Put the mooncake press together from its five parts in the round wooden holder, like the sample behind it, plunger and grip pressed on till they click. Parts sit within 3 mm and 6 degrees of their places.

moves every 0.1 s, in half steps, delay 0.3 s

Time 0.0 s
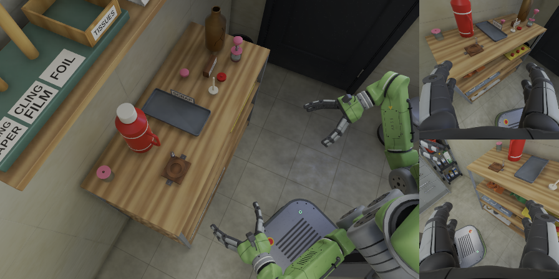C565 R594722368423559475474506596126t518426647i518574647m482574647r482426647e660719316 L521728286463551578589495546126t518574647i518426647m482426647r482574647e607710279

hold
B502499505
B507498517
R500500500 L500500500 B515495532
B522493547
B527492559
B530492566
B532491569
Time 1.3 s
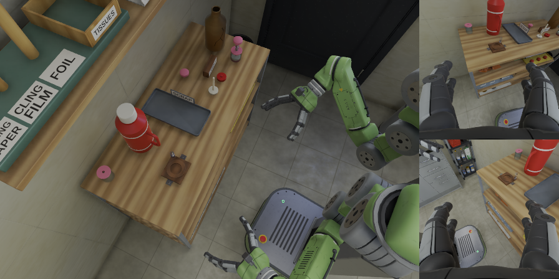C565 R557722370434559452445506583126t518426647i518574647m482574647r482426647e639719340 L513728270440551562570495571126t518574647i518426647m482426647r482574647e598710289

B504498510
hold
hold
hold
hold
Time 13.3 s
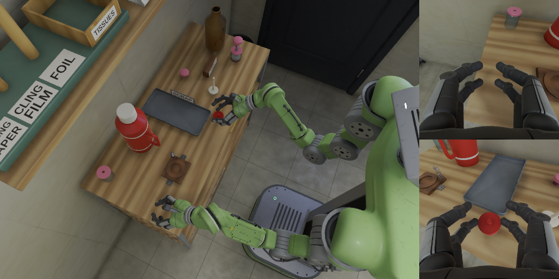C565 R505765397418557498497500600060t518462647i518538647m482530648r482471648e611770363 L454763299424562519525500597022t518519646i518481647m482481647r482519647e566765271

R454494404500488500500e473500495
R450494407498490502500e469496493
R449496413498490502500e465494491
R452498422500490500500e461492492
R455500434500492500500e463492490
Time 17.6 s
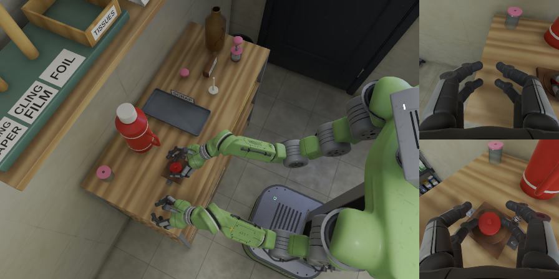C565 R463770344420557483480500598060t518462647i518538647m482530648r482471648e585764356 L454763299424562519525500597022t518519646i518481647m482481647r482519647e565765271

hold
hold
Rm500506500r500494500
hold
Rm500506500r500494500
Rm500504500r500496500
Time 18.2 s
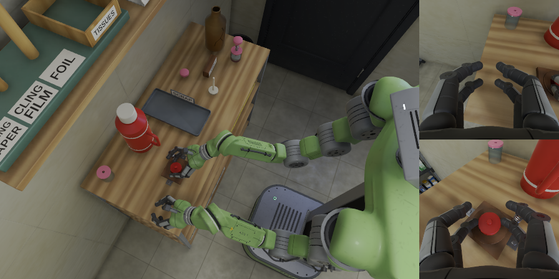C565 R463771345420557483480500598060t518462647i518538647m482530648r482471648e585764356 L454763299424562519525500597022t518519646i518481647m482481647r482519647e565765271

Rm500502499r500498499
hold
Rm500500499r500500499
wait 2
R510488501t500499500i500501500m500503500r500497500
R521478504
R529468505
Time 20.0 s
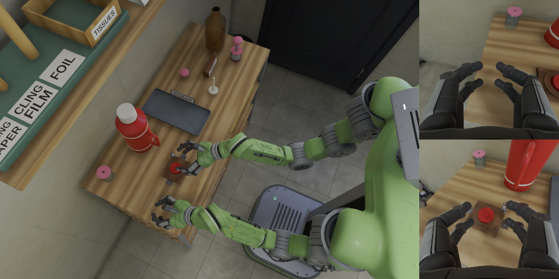C565 R473759347418557502503500600061t518461647i518538647m482539647r482461647e589765354 L454763299424562519525500597022t518519646i518481647m482481647r482519647e565765271

R506492503500530500500
R504494504500526500500
R504494504500524500500
R504496502500520500500
R504496502500516500500
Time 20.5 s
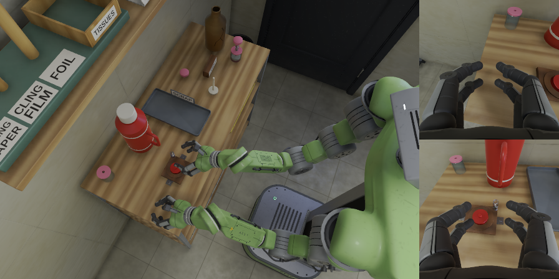C565 R474758349422557526533501595061t518461647i518539647m482539647r482461647e586763349 L454763299424562519525500597022t518519646i518481647m482481647r482519647e565765271

R504496502500512500500
R502496502500508500500
hold
hold
hold
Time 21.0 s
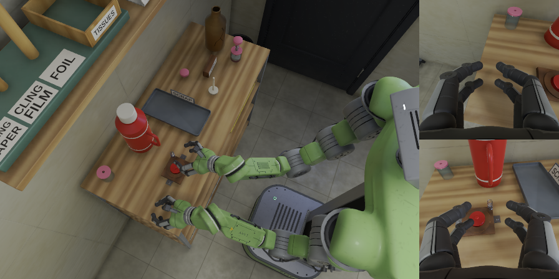C565 R475757350428557539549501587061t518461647i518539647m482539647r482461647e583761345 L454763299424562519525500597022t518519646i518481647m482481647r482519647e565765271

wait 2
R495506507t500506500i500494500m500494500r500506500
R485514512t500511500i500489500m500489500r500511500
R476520517500502500500t500512500i500488500m500488500r500512500
R470524519t500512500i500488500m500488500r500512500
R464526522500500500500t500503499i500495499m500495499r500505499
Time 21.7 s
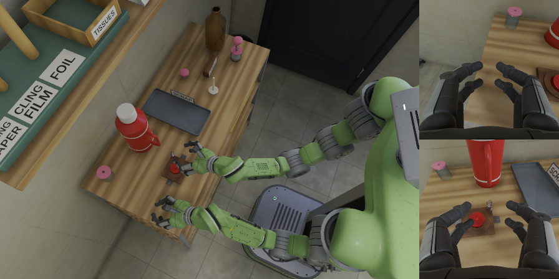C565 R474758351429558540550501587060t518462647i518538647m482538647r482462647e582761345 L454763299424562519525500597022t518519646i518481647m482481647r482519647e565765271

R464526524t500507498i500490497m500490497r500510497
R468522521t500503500i500497500m500497500r500503500
R474518517t500504499i500496499m500495499r500505499
R481514514t500499501i500502501m500501501r500499501
R487508509t500501500i500498500m500498500r500502500
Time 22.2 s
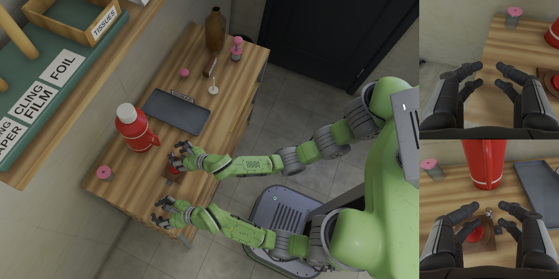C565 R465765356430558541551500586031t518476646i518523646m482523646r482477646e578759347 L454763299424562519525500597022t518519646i518481647m482481647r482519647e565765271

Rt500505499i500492498m500492498r500508498
Rt500501500i500499500m500499500r500501500
Rt500498501i500503501m500503501r500497501
R502498502r500494502
hold
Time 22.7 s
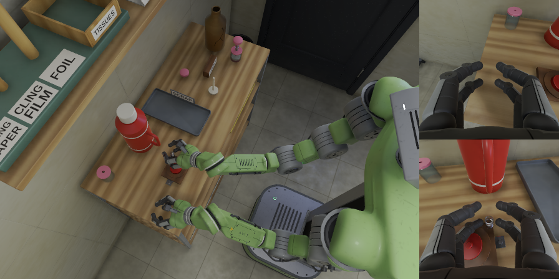C565 R460768359430558541550500586022t518480646i518518645m482518645r482482645e575758348 L454763299424562519525500597022t518519646i518481647m482481647r482519647e565765271

hold
hold
Rm500497501r500504501
hold
Rr500504500
Rm500495500r500506499
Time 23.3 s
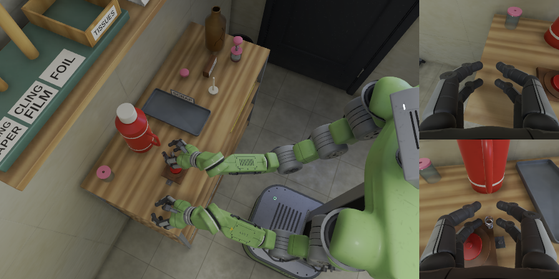C565 R460768359429558541550500586026t518479647i518521646m482521646r482479647e575758348 L454763299424562519525500597022t518519646i518481647m482481647r482519647e565765271

Rm500495499r500506499
Rm500495499r500505499
Rm500494499r500506499
Rr500506498
Rm500495498
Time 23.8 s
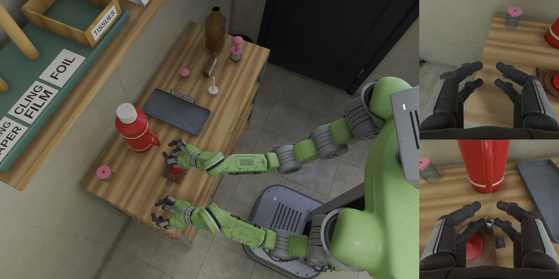C565 R460768359429558541550500586026t518479647i518521646m482516647r482486647e575758348 L454763299424562519525500597022t518519646i518481647m482481647r482519647e565765271

hold
hold
R502484500 L507498513500502500500
R504470502 L515498529500506500500
R513460511500502500500 L520496542500510500500
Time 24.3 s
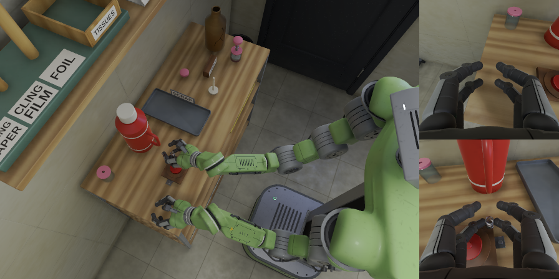C565 R460768359429558541550500586026t518479647i518521646m482515647r482487647e575758348 L454763299424562519525500597022t518519646i518481647m482481647r482519647e565765271

R525462524500504500500 L526496554500512502500
R542474540500506500500 L531496565500514502500
R558486556500506500500 L536498575500516500500
R567496566500508498500 L539498585502518500500
R572500571500510500500 L542498592502518502500
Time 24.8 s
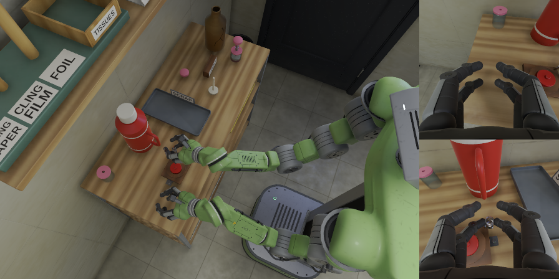C565 R463761363430558542552500585026t518479647i518521646m482515647r482487647e575758348 L459763309425561525532500595022t518519646i518481647m482481647r482519647e567765271

R572500577500512500500 L544496594502520502500
R570502579500512498500 L544496596500520502500
R567500582500510498500 L544496594500520502500
R563502582500510500500 L542496594502522500500
R561500584502512500500e536514518 L542496594502522500500
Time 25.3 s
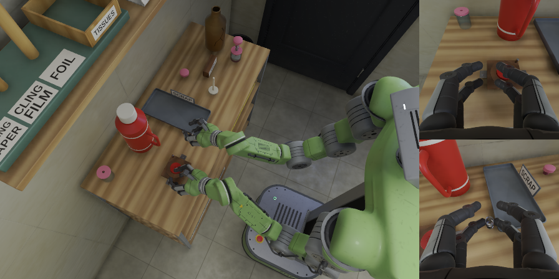C565 R482760382434558547559501581026t518479647i518521646m482515647r482487647e587764355 L469762333430561537547500588022t518519646i518481647m482481647r482519647e568765274

R559500586502512500500e530512517 L542496592502520502500
R555500587500510500500e524512518 L542496592502520502500e493498515
R553500587500510500500 L544498594502520500500
R553500587500512498500e511500509 L544496592502520500500e484496540
R553500589500512498500e514502517 L542496592502522500500e490500523
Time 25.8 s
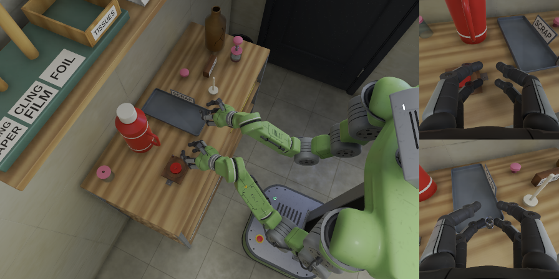C565 R498760405439559553566500575026t518479647i518521646m482515647r482487647e598767360 L481762360437559550563501578022t518519646i518481647m482481647r482519647e566765280

R553502589500510500500 L542496592502522500500
R553500587500510500500 L542496594502520500500
R555500587502510500500 L542496592502520502500
R555502587502510500500 L541498590502520502500
R555502585500512498500e503498510 L541496590502520500500e489488551
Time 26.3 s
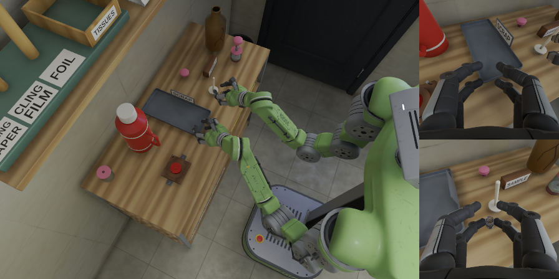C565 R513761430445559558573501569026t518479647i518521646m482515647r482487647e603769365 L492761386448559562576500565022t518519646i518481647m482481647r482519647e563762290

R555502585500512500500 L539496587502520500500
R555502583500510500500 L534496579502518502500
R552500579502510500500 L531498567502516500500
R549500571502508500500 L528498557502514500500
R544500562500508500500 L521496544502510500500
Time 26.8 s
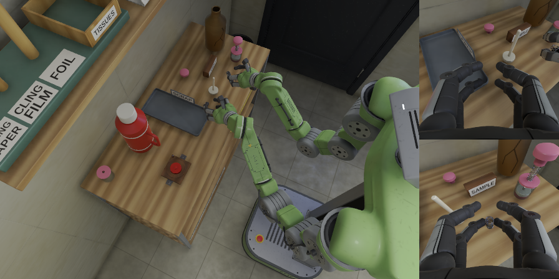C565 R527762454450560563579500561026t518479647i518521646m482515647r482487647e605768370 L503761411459558571587500550022t518519646i518481647m482481647r482519647e560758303

R537500550500508500500 L515496533500508500500
R530498541 L510498521500506500500
R521498530502504498500 L505498510
R516500520
R509498509
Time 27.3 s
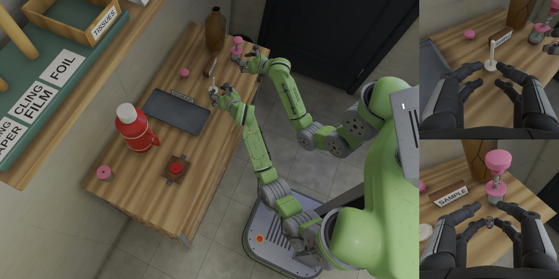C565 R539763472455560566583501556026t518479647i518521646m482515647r482487647e605766377 L510760425466557575591500541022t518519646i518481647m482481647r482519647e559753312

hold
hold
hold
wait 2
R500498496
hold
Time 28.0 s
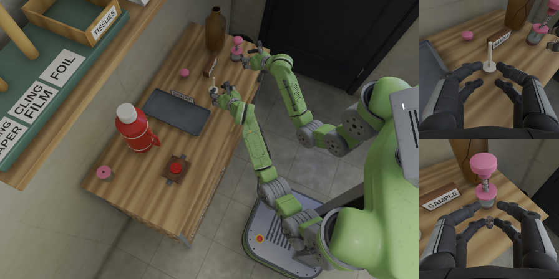C565 R542763476457560567584499555026t518479647i518521646m482515647r482487647e605766379 L510760426467557575591500540022t518519646i518481647m482481647r482519647e559752313

R500496496
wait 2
Re504490496 L497506506e498490502
L494516517502500502500
L488522525
L485528534
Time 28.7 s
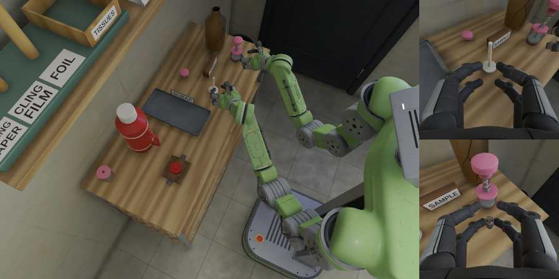C565 R542763476457560567584499555026t518479647i518521646m482515647r482487647e605766379 L510760426467557575591500540022t518519646i518481647m482481647r482519647e559752313

L482526540
L482528542
L484522538
L487516531
L490510521
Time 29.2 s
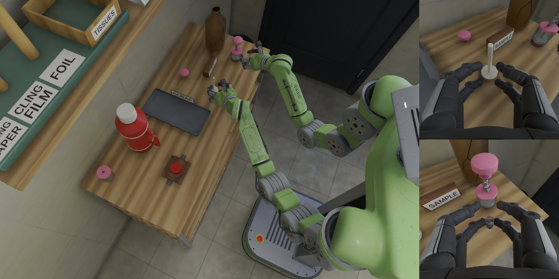C565 R542763476457560567584499555026t518479647i518521646m482515647r482487647e606765378 L506767435467557575591500540022t518519646i518481647m482481647r482519647e557748318

L493506513
L497502506
hold
hold
hold
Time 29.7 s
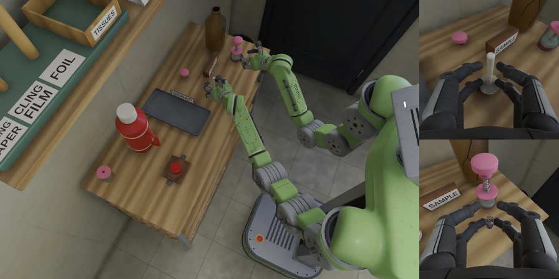C565 R542763476457560567584499555026t518479647i518521646m482515647r482487647e606765378 L503772443467556575591500540022t518519646i518481647m482481647r482519647e554743325

hold
L504498496500502500500
L503498494
hold
hold
L502498498
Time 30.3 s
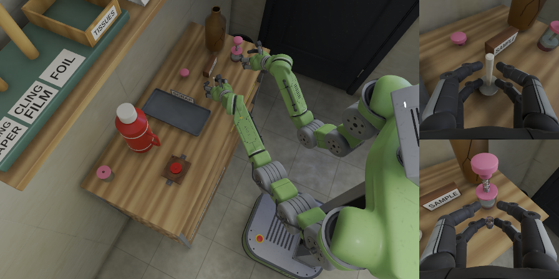C565 R542763476457560567584499555026t518479647i518521646m482515647r482487647e606765378 L503772443467556576592500540022t518519646i518481647m482481647r482519647e554743325

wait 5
L500496496
hold
hold
hold
L500498500
L498498502500498498500
hold
hold
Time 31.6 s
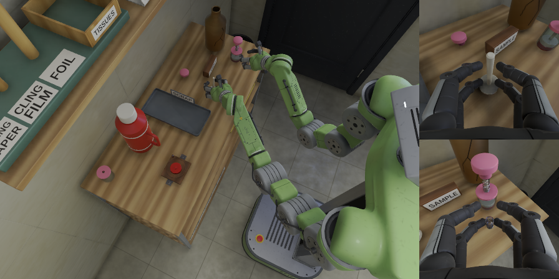C565 R542763476457560567584499555026t518479647i518521646m482515647r482487647e606765378 L503772443467557576592500540022t518519646i518481647m482481647r482519647e554743324

hold
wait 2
Lm500503501r500497501
Lm500507498r500493498
hold
Lm500507498r500493498
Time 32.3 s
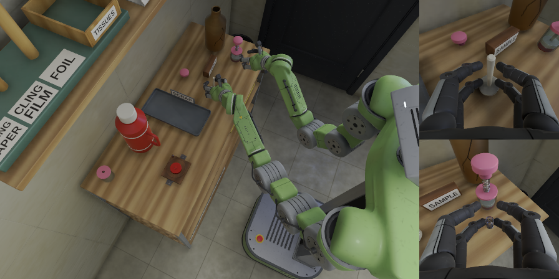C565 R542763476457560567584499555026t518479647i518521646m482515647r482487647e606765378 L502772443467557575591499540022t518519646i518481647m482481647r482519647e554742325

Lm500506498r500494498
Lm500506498r500494498
Lm500506497r500494497
Lm500506497r500494497
hold
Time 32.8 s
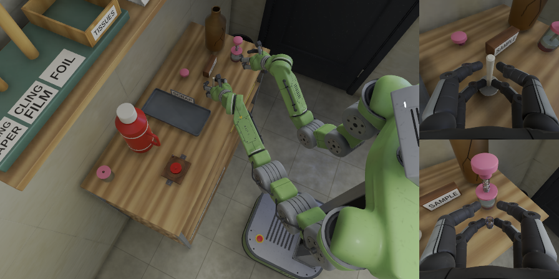C565 R542763476457560567584499555026t518479647i518521646m482515647r482487647e606765378 L502772443467557575591499540022t518519646i518481647m482489645r482511645e554742325

Lm500506498r500494498
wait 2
L502484496
L501470492
L500466476500496500500
L498468456500490500500
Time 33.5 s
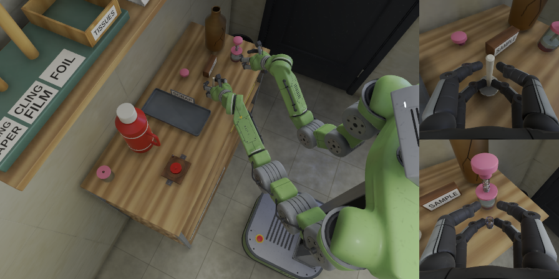C565 R542763476457560567584499555026t518479647i518521646m482515647r482487647e606765378 L502772443467557575591499540022t518519646i518481647m482489645r482511645e554742325

L498472436500486500500
L496474422500482502500
L495480410500480502500
L494482402500478500500
L494486398500476500500
